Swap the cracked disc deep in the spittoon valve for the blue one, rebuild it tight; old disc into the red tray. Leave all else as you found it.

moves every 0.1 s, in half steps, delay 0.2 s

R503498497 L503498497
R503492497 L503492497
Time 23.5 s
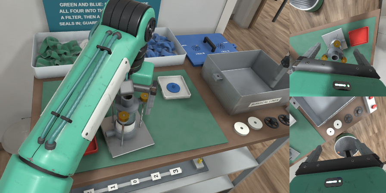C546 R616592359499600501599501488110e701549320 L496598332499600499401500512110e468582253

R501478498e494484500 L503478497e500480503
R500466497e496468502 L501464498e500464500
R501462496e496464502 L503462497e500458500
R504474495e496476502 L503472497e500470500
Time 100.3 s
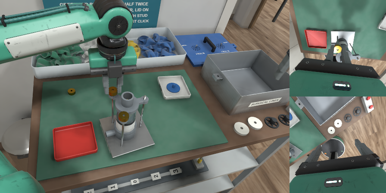C546 R616585359500600501599500487110e683551296 L488606354500600501590500544023e406565311

L500496497500388500500e500492500
L500496497498386499500
L500496497497388500500
L500496497497388500500e502492501
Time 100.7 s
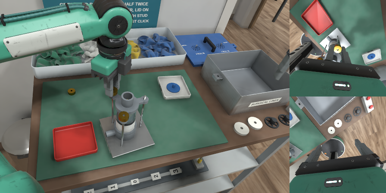C546 R616585359500600501599500487110e683550297 L488606354500600500514500599023e406563311

L501496498497386500500
L501496498499386502500
L500496500497386500500e502492501
L500496500498388499500
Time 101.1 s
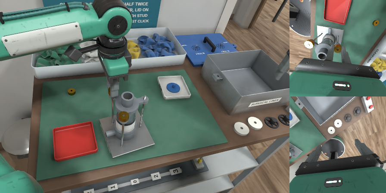C546 R616585359500600501599500487110e683550297 L488606353500600500443500582023e406562311

L500494500500386500500
L500494500500386500500e500492500
L500494500498388499500
L500494500497388500500
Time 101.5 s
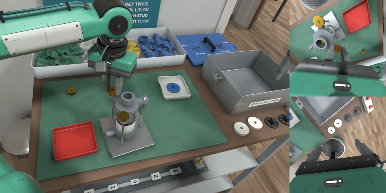C546 R616585359500600501599500487110e683551297 L488606353500600500400500500023e406561310

L498496499499388502500e502490501
L498498499500388500500
L498496499500388500500
L498498499499386502500e502494501
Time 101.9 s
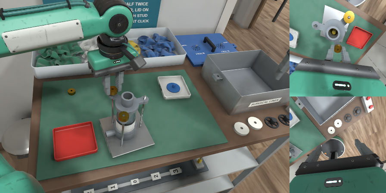C546 R616585359500600501599500487110e683550297 L489606353500600500427500432023e406559310

L498498499499396502500
L498498499500434500500
hold
hold
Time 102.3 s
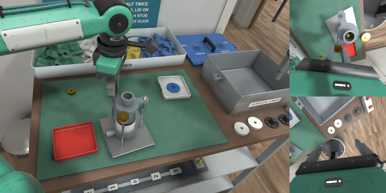C546 R616585359500600501599500487110e683551297 L489605353500600500497500400023e406558310

hold
L502484507502508501500
L506472518502520501500
L516480540502540501500e526488531
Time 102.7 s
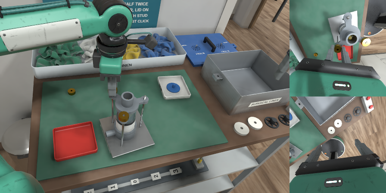C546 R616585359500600501599500487110e683551297 L489604354500600500499500400023e406558310

L526502559500558500500e536494541
L532522576501574498500e548504552
L535534585503584500500e552514556
L536542587503588500500e557518557
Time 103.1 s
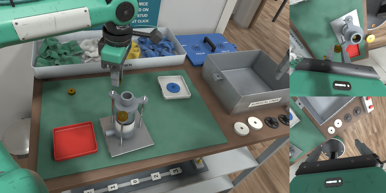C546 R616585359500600501599500487110e683551297 L494605367500600499459499409023e413557318

L535548585503590500500e561520555
L535552585503592500500
L533556581503590500500
L531560580503590500500
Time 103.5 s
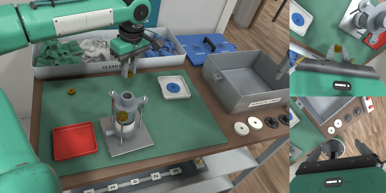C546 R616585359500600501599500487110e683551296 L500614383500600499415499448023e426561330

L530566576504590498500e563534541
L528572569504590498500e565532538
L524578561503588500500
L516570540503574500500
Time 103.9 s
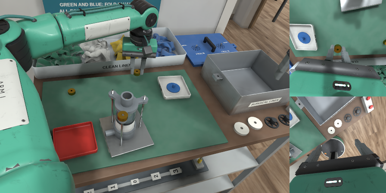C546 R616585359500600501599500487110e683551296 L508630403500600499402500522023e439568339

L507558522503556500500
L502544507503530500500
L500530500503510500500
L500512497
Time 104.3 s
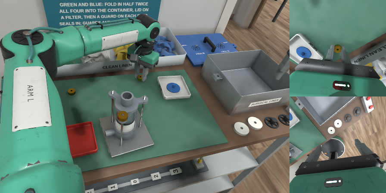C546 R616585359500600501599500487110e683552296 L511643409500600500419500559023e446576342

hold
L500504497
hold
L498498499
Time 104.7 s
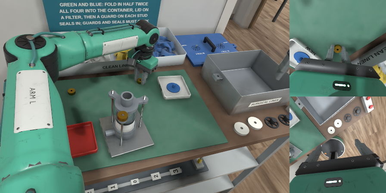C546 R616585359500600501599500487110e683552296 L511645409500600500420500560023e446577342

hold
hold
L500498497
L500498497500500500512
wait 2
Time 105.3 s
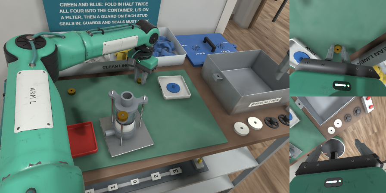C546 R616585359500600501599500487110e683552296 L511645409500600500420500560023e446577342

hold
hold
L500480494500512500500
L499456492500526500500
L497432479500554500500
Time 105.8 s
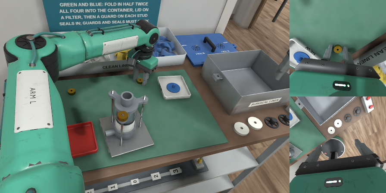C546 R616585359500600501599500487110e683552296 L511645409500600500421500561035e445576342

L495416464500580500500e479460490
L492414448500594500500
L490418436502598501500
L488428429500598500500
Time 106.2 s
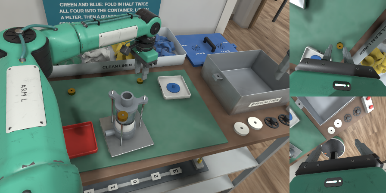C546 R616585359500600501599500487110e683552296 L510629403500600500458500591035e440568339

L487434423500598500500e460472473
L485440416500598500500
L487442412500598500500
L486446409500598500500
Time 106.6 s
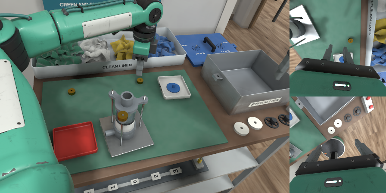C546 R616585359500600501599500487110e683552297 L507614388500600500530500595035e429563332

L486454406500598500500e461488469
L485456405500600500500e462486467
L485460405500598500500e464494469
L486466403500598500500e470498471
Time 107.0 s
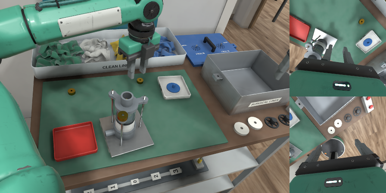C546 R616585359500600501599500487110e683552297 L503602366500600501592500540035e420560325

L486472400499598502500e470498471
L486480403497592500500
L486490409498584499500
L489508424498576499500
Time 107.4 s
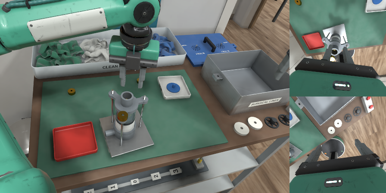C546 R616585359500600501599500487110e683552297 L500596345500600501595501469035e412560318

L492524445500564500500
L496520470499540502500
L499508489
L501500496498502499500
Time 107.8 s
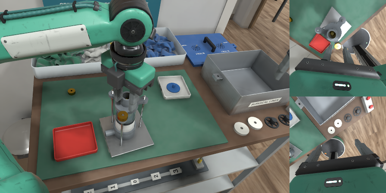C546 R616585359500600501599500487110e683552297 L498599333500600501572501431035e409563314

hold
L500498497500502500500
L498510499500522500500e498502499
L496524499500546500500e495510496
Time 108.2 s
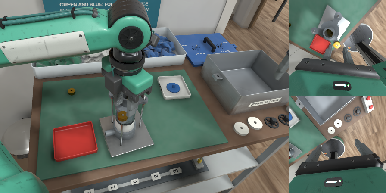C546 R616585359500600501599500487110e683552297 L498599333500600500570500429035e408563314

L496526499500538500500
L498522499500516500500
L500520497
L500516497503500500478
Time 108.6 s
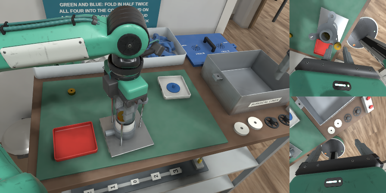C546 R616585359500600501599500487110e683552297 L497604333500600499551499414035e407566313

L500508497
L498502499500500500500
hold
L500502500500496500500
